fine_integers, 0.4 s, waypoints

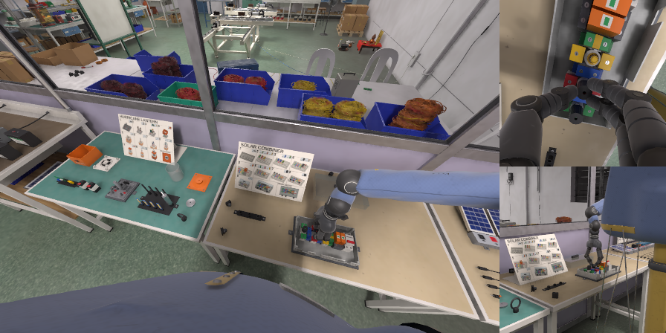R 484 -233 87, -1 0 -100, -98 -21 1, 13, tips 0 -19 176, 15 16 177, -15 16 178. Base. Camera 131 12 906, 62 16 -77, 24 -97 0
48427,-23262,8704,24347,-19698,-101,1259,0,-1885,17570,1517,1606,17717,-1517,1642,17789,0,0,0

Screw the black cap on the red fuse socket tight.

48417,-23435,8649,14974,-27520,-68,0,0,201,16586,1517,163,17129,-1517,-233,17003,1,3,2
